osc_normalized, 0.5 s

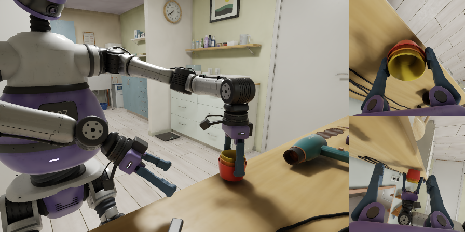R 584 151 58, 43 69 -57, -85 53 0, 100. L 632 349 50, 0 1 -100, -85 53 0, 81. Camera 964 -125 333, -76 60 -25, 62 78 -1

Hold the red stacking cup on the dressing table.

[-0.012, 0.121, -0.033, 0.002, -0.001, -0.194, -1.00, 0.003, -0.578, -0.016, -0.006, -0.008, -0.199, -0.47]
